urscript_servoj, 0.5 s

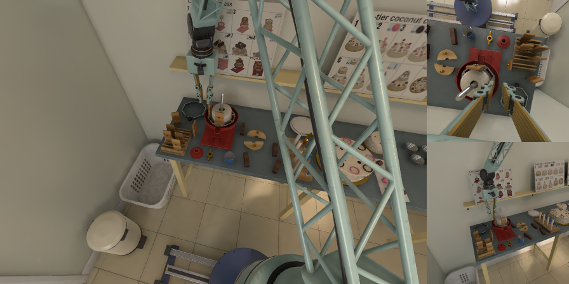R joints -31 45 92 0 43 31, 755 434 228, 1 0 -100, 0 100 0, 26. Torso joints 264. Base. Camera 51 226 844, 58 13 -81, 22 -97 0
servoj([-0.5415, 0.7839, 1.6092, -0.0063, 0.7447, 0.5435])
rq_move(217)
set_torso([0.264])
set_base([0.000, 0.000, 0.0000])

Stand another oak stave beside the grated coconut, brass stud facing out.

servoj([-0.6329, 0.8266, 1.7138, -0.0054, 0.6002, 0.6332])
set_base([0.000, 0.000, -0.0001])
